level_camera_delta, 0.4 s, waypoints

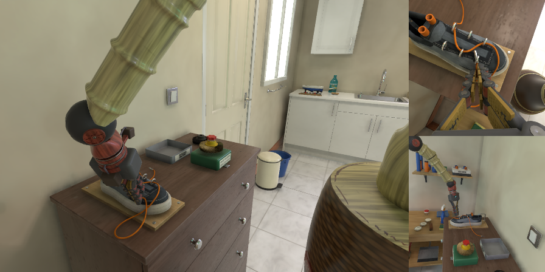R -182 355 518, 7 87 48, 99 -1 -12, 3. Base. Camera 440, 0 33 94, 100 -1 0

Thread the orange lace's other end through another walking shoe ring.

R498504499501499500498 B500500500
